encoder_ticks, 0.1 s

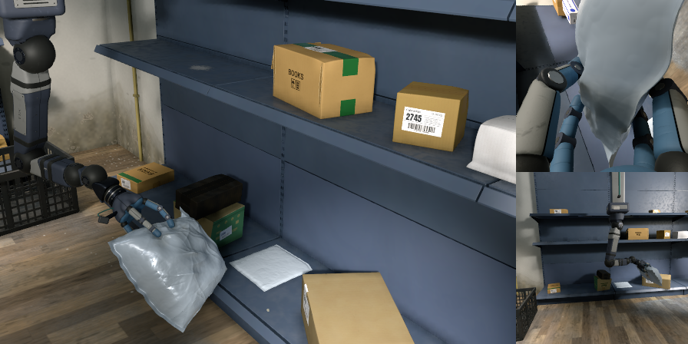R joints 65 -21 119 0 -35 -135, 167 -364 494, 37 -80 -47, 50 59 -63, 72, tips 0 -35 155, 37 25 151, 9 54 155, -40 -2 154. Torso joints 12. Base. Camera -369 -1606 1217, 53 76 -38, 82 -57 1
2791,1807,3398,2049,1647,510,72,0,-35,155,37,25,151,9,54,155,-40,-2,154,12,0,0,2048

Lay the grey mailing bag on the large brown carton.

2791,1806,3397,2049,1654,511,58,0,-8,146,17,10,149,0,33,154,-21,0,150,12,0,-10,2048
